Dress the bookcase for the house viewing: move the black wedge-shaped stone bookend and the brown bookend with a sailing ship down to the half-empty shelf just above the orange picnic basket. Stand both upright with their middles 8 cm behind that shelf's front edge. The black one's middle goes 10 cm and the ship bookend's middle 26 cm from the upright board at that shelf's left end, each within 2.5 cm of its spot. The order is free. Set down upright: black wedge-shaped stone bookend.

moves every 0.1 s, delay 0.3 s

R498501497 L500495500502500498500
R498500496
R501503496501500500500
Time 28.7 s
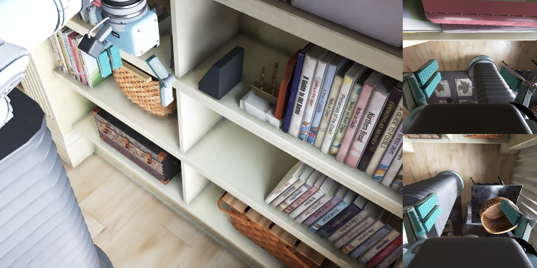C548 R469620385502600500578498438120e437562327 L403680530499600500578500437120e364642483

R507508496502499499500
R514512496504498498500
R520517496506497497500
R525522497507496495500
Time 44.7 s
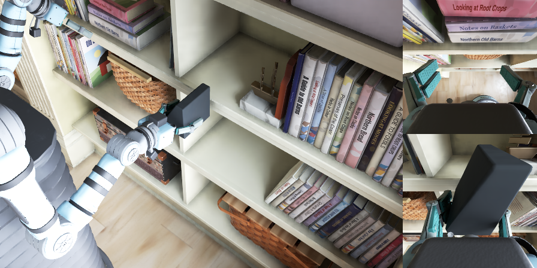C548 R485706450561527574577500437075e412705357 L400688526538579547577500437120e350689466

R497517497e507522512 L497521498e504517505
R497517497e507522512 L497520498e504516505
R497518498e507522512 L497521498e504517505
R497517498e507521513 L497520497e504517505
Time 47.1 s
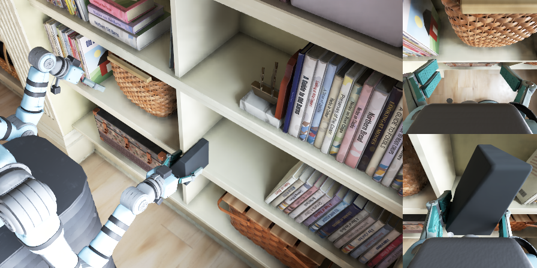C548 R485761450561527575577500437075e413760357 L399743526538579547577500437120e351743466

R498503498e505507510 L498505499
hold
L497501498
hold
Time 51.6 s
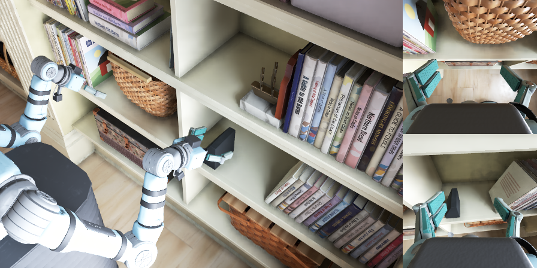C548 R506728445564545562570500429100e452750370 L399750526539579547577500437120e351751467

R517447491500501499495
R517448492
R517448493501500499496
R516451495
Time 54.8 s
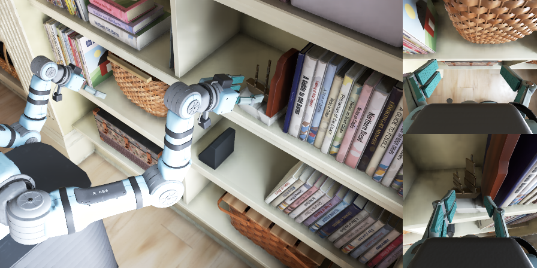C548 R524676441565545561568499427053e470707391 L399750526539579547577500437120e351751467

R505499490
R501500496500500500500
hold
hold
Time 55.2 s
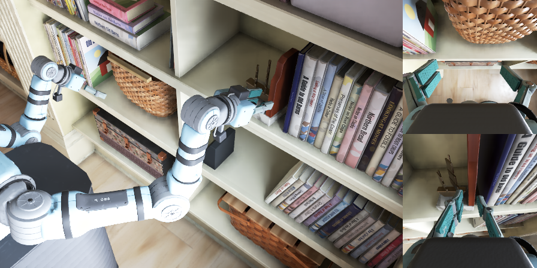C548 R531675432562546563571500430030e474703380 L399750525539579547577500437120e351751467

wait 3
R499503499
R500503499
hold
hold
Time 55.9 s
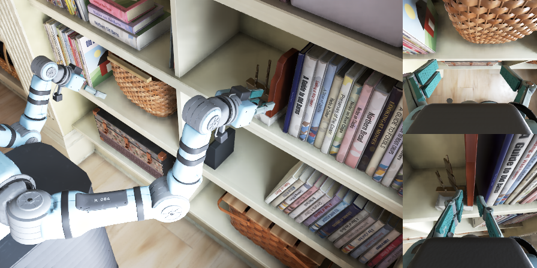C548 R532675432562547563571500430030e474703379 L399750526539579547577500437120e351751467

hold
R502501502
R507501506500499500500
R513501513
R518500518
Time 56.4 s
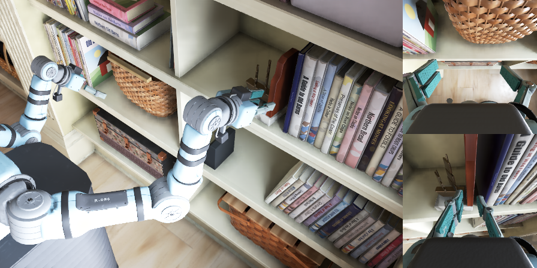C548 R532675432562547563571500430030e474703379 L399750526539579547577500437120e351751467

R520500521
R519500520501501499500
R514500515
R508500509
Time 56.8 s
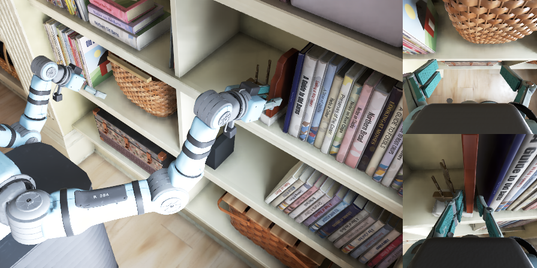C548 R538676437561547563572500431030e473700384 L399750526539579547577500437120e351751467

R502500504
hold
hold
hold
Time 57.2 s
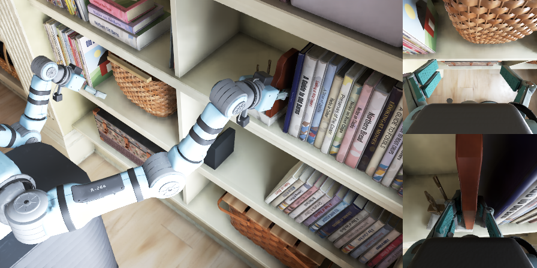C548 R545675445561547563572500431030e471693389 L399750526539579547577500437120e351751467

hold
hold
R498501498501500500470
hold
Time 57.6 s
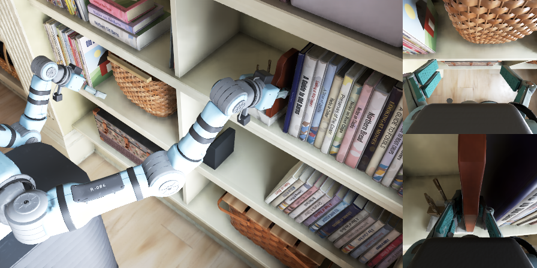C548 R545675445562547563572500430030e471693390 L399750526539579547577500437120e351751467

hold
R497501498500500500500
R496498497
R494492497
R492486496
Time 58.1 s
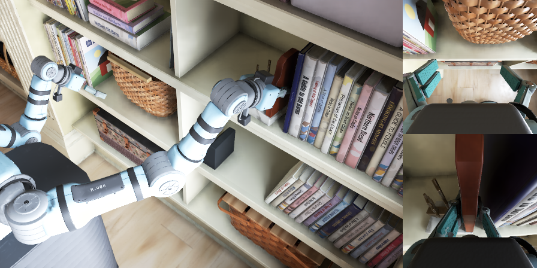C548 R546675445562546563572500430018e471694390 L399750526539579547577500437120e351751467

R490480496
R490480496
R491486495
R494492496
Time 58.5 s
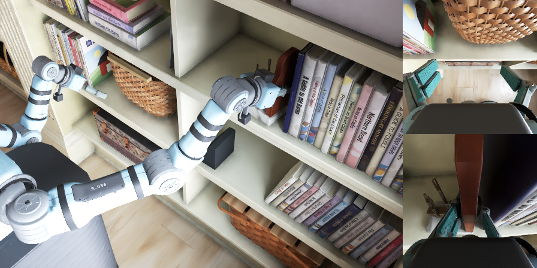C548 R546674445562548562572499430018e471691390 L400750526538579547577500437120e351751467

hold
hold
R490496491
R484495484
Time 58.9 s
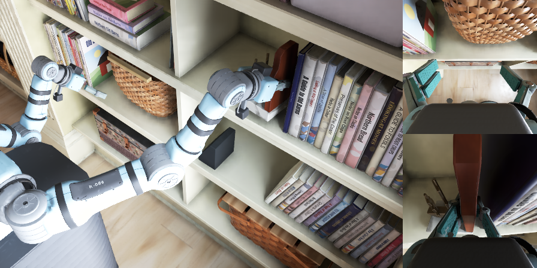C548 R544670445562548563572499430018e470688391 L399750526538579547577500437120e351751467

R477495473
R471496465
R467497458
R465500456502500501500
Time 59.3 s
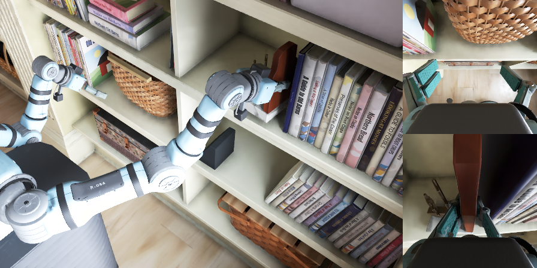C548 R542669442562547563572499430018e471690390 L399750526538579547577500437120e351751467

R469510460
R476523468
R486540479501499500500
R494551488500497501500
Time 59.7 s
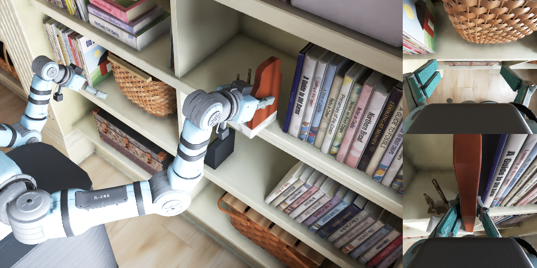C548 R530669427562547563572499430018e475699377 L399750526539579547577500437120e351751467

R498558491
R498559491500498502500
R496558490500498502500
R496557488499497502500
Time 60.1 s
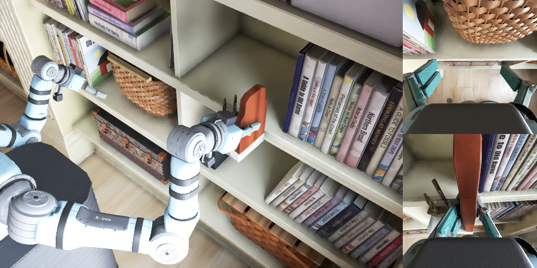C548 R524684420561545565573499432018e474711354 L399750526539579547577500437120e351751467

R496556486
R496557486499499502500
R496555486499499502500
R496555487
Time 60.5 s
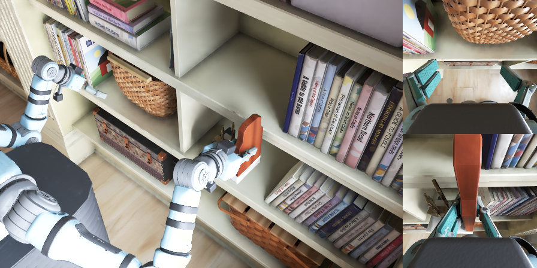C548 R524708421559545567576499435018e467712331 L399750526539579547577500437120e351751467

R498555489
R500553495501501501500
R508547508
R517538522
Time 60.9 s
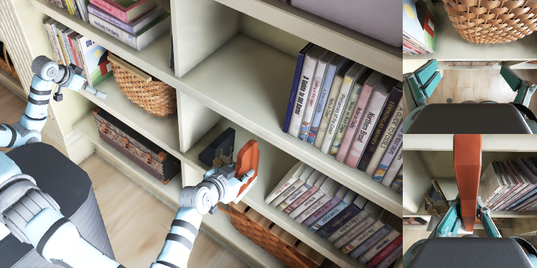C548 R525732420557546568577499437018e463712324 L399750526538579547577500437120e351751467

R523524535
R526514541
R525507540
R524505537
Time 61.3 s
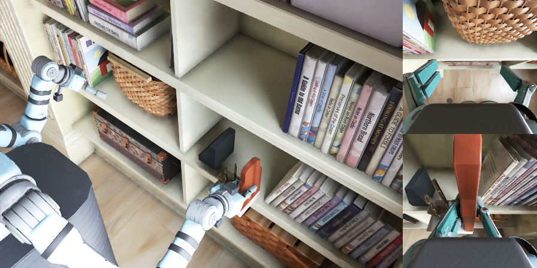C548 R530753424557547567577498436018e458737336 L399750525538579547577500437120e352751467

R520504527
R516504519502499501500
R507504509
R500503503
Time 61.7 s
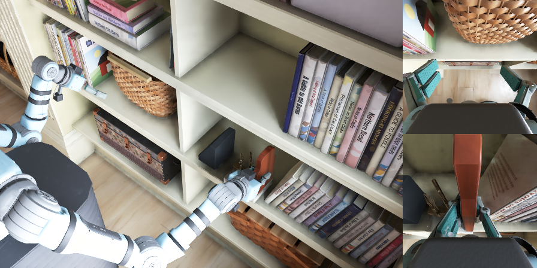C548 R543760442557546568577498436018e460743365 L399750526538579547578500437120e352751467

R496501498
hold
hold
R495501497500500499514
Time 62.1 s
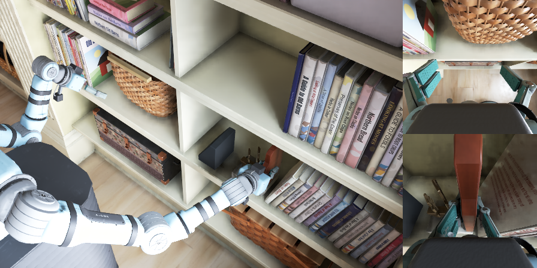C548 R549763448556547569578500437018e462737376 L399750526538579547577500437120e352751467

R494500496
R493499495
R493499494
R493500492
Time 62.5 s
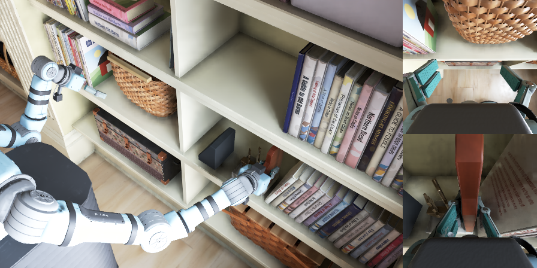C548 R550763448556547569578500437024e462737377 L399750526539579547577500437120e351751467

R490499488500501500500
R483498479
R477497471500500500510
R472496466501500500500
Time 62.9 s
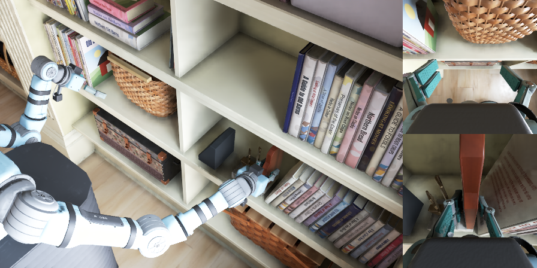C548 R548763446556546569578500437032e462738375 L399750526539579547577500437120e351751467

R469494464501500500531
R468492465
R472491470500499500515
R479493478
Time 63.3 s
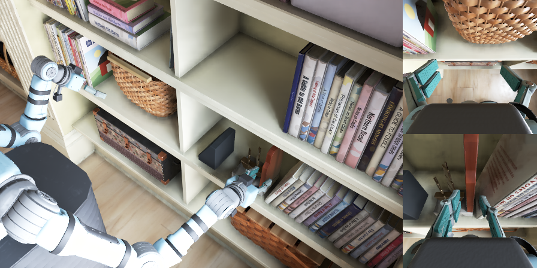C548 R538762435557546568577500436047e458744359 L399750526539579547577500437120e351751467

R486496485
R494498492
R498499495
hold
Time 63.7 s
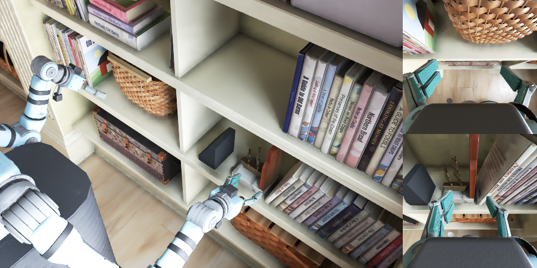C548 R528758426557546568577499437070e456741339 L399750526539579547577500437120e351751467

hold
hold
hold
hold
hold
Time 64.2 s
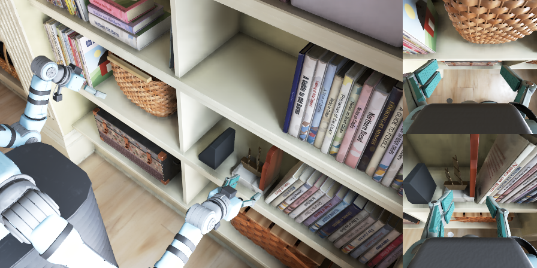C548 R527758425556546569578500437070e456739336 L399750526539579547577500437120e351751467

hold
R499500496500501500500
hold
hold
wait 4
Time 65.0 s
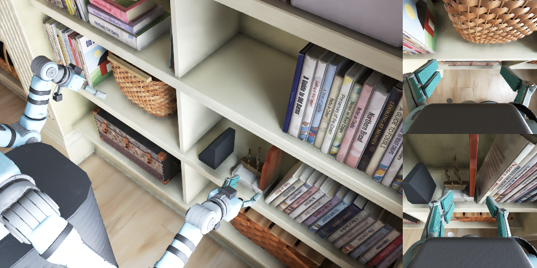C548 R527758425556546568577500437070e456739336 L399750526539579547577500437120e351751467

hold
hold
hold
hold
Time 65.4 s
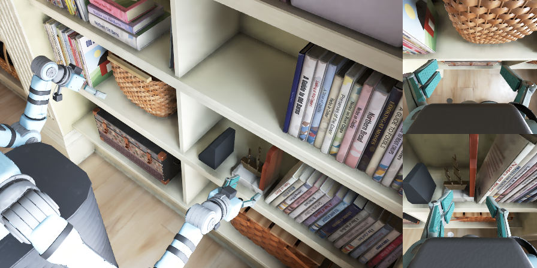C548 R527758425556546568577500437070e456739336 L399750526539579547577500437120e351751467

hold
hold
hold
hold
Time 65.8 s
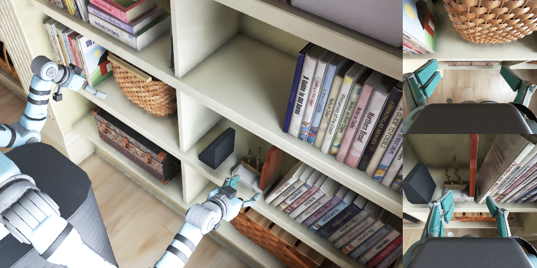C548 R527758425556546568577500437070e456739336 L399750526539579547577500437120e351751467

done
